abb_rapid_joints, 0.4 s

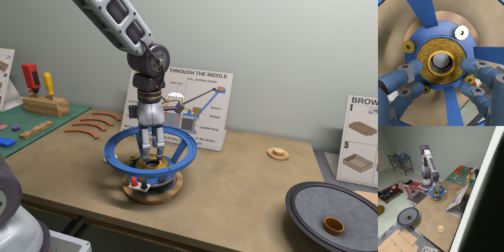R joints 28 7 131 1 42 120, 638 -174 123, 0 1 -100, -86 -52 -1, 48, tips 18 -31 147, 18 33 147, -18 33 147, -18 -32 147. Torso joints 330. Base. Camera 108 -412 488, 87 22 -45, 26 -96 5
MoveAbsJ [28.0,7.0,130.9,0.7,42.0,120.4], vmax, fine, tool0;
g_MoveTo 48.4;
Set_thumb [18.2,-31.2,147.0];
Set_index [18.4,33.3,146.9];
Set_middle [-18.4,33.2,147.0];
Set_ring [-18.4,-32.3,146.6];
Set_torso [330.0];
Set_base [0.0,0.0,0.0];

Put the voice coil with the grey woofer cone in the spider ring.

MoveAbsJ [28.1,3.5,128.1,0.6,48.4,120.5], vmax, fine, tool0;
g_MoveTo 45.7;
Set_thumb [18.2,-31.5,147.1];
Set_index [18.4,30.6,146.9];
Set_middle [-18.4,30.9,147.0];
Set_ring [-18.4,-31.0,146.6];
Set_base [0.0,0.2,0.0];
